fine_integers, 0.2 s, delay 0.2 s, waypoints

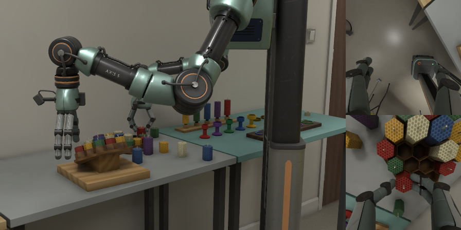R 395 -480 70, 0 0 -100, 98 -21 0, 29, tips 0 -23 145, 12 22 146, -12 23 146. L 497 410 249, 0 0 -100, 0 -100 0, 126, tips 0 75 145, 12 -74 147, -12 -74 147. Base. Camera 206 1664 608, 3 -98 -22, -100 -3 1
39522,-48046,7001,24420,19741,32,2867,0,-2294,14524,1152,2245,14619,-1151,2322,14619,49694,41011,24862,31407,-6,-34,12610,0,7515,14544,1152,-7409,14653,-1151,-7409,14653,0,0,0

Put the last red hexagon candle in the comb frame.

39567,-48105,4960,24407,19726,26,1352,0,-1615,14318,1152,1849,14519,-1151,1678,14442,49688,41074,24838,31405,-5,-18,12610,0,7515,14544,1152,-7410,14652,-1152,-7410,14652,-28,17,2
